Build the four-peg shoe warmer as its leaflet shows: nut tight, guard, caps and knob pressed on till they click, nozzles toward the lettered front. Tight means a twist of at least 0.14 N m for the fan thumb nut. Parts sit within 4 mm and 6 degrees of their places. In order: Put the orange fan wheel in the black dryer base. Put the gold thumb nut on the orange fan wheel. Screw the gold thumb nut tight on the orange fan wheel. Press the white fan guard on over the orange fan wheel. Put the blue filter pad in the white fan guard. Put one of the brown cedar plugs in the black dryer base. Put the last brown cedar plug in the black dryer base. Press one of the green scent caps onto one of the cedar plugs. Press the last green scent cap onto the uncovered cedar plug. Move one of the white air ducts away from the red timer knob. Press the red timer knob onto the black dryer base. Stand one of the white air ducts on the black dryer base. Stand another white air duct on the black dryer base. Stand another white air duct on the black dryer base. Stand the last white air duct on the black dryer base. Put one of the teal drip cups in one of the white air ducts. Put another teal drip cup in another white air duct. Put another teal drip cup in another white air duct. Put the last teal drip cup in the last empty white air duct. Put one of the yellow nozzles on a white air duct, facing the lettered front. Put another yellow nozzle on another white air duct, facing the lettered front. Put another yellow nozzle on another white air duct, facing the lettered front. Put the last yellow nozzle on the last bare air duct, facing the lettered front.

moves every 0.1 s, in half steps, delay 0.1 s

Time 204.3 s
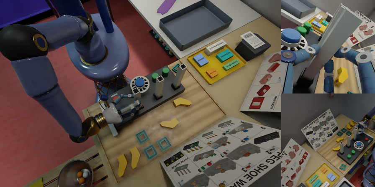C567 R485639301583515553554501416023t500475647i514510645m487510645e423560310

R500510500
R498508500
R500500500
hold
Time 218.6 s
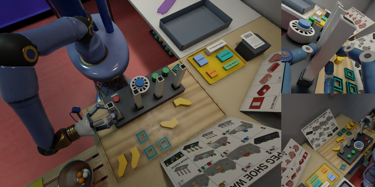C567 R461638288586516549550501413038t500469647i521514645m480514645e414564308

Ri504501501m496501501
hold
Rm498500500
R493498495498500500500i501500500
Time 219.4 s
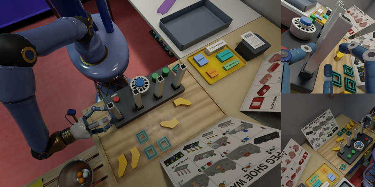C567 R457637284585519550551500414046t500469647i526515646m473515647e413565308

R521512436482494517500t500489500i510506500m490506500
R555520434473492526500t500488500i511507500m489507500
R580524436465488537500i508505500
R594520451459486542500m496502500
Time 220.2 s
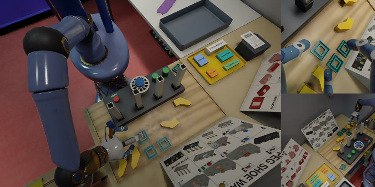C567 R482646264550577540570492429073t500456647i539523646m461522647e437563310

R603528502454482547500e613484557
R609536501456482545500
R611546499461482540500
R600554494468486531500
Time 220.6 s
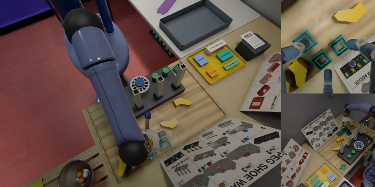C567 R504654263516597517582496442073t500456647i539523646m461522647e460560321

R584560492475490524500
R556554496482494515500
R526542500489498508500
R506524501494498503500
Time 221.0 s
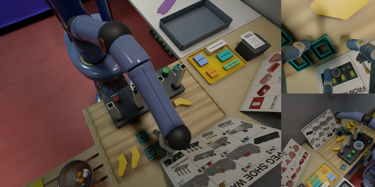C567 R518666261500600501586501448073t500456647i539523646m461522647e477573325

R502510502
R502502500498500500500
R500500500
hold
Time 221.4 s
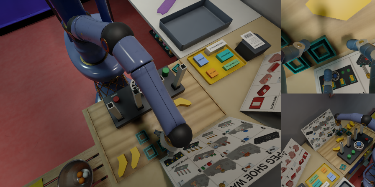C567 R519668261499600500586501449073t500456647i539523646m461522647e478574325

R498504500
R500512498
R500522498
R500530498
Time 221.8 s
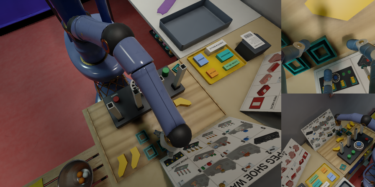C567 R518670261499600500586501449073t500456647i539523646m461522647e478575325

R500530500
R500524500
R500514500
hold
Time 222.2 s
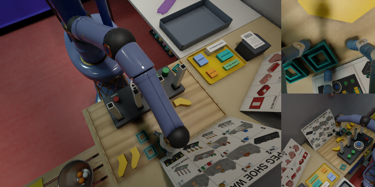C567 R518675261499600500586501449073t500456647i539523646m461522647e479578324

hold
Rt500504500i497498500m503498500
Rt500510500i492495500m508496500
Rt500512500i490494500m511494500
Rt500503499i497498499m503498499
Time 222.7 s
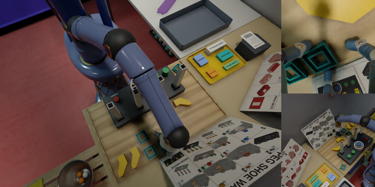C567 R518676261499600500586501449066t500460647i536521647m464521647e479578324

Rt500504498i496498498m506495498
Rt500507497i493496497m510492496
Rt500509498i492496498
Rt500510498i493496499m510490497
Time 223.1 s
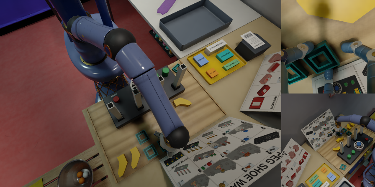C567 R518676261499600500586500449056t500463646i529517645m468521646e479578324

hold
Rm508489498
Rm508488498
R500496500502502500500
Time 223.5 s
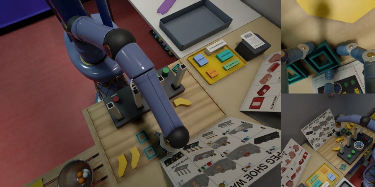C567 R518676261499600500586500449050t500464646i522513644m469521646e479578324

R500484502502504500500
R499468506500506500500
R501444524500514500500
R506424544500522502500
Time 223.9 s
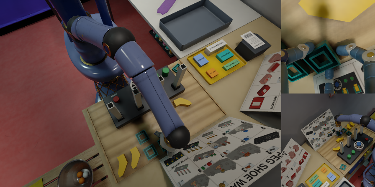C567 R518672261500600501585501447050t500464646i522513644m469521647e478576324

R509414561498530502500m508487497
R510408573498540502500
R511408579498550500500e499430579
R515408581500558500500
